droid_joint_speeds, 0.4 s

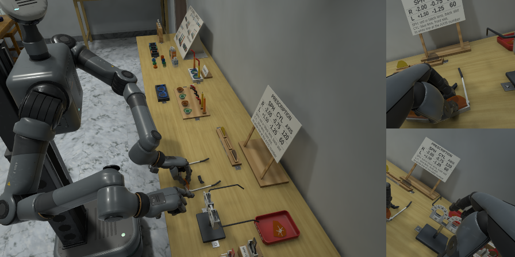R joints -29 32 43 129 73 -65 -15, 395 -499 167, 33 15 -93, 94 3 34, 71, tips 17 -13 122, 29 105 124, 6 43 75, -13 40 67. L joints 72 -15 -77 57 -165 77 -63, 472 -309 37, 24 -32 -92, -95 -28 -15, 0, tips 17 -40 122, 24 -52 124, 6 -52 124, -14 -43 56. Torso joints 655. Base. Camera 322 -966 868, 21 74 -64, 96 -27 0

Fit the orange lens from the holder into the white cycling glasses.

[0.02, 0.00, 0.01, 0.00, 0.00, -0.02, 0.00, 0.26, 0.000, 0.000, 0.000, 0.000, 0.000, 0.000, 0.000, 0.000, 0.000, 0.000, 0.000, 0.000, 0.03, 0.00, -0.01, 0.00, 0.03, 0.00, 0.01, 1.00, -0.003, -0.002, -0.003, 0.000, -0.003, 0.002, 0.000, 0.003, -0.003, 0.000, 0.000, 0.000, -0.019, 0.000, 0.000, 0.000]
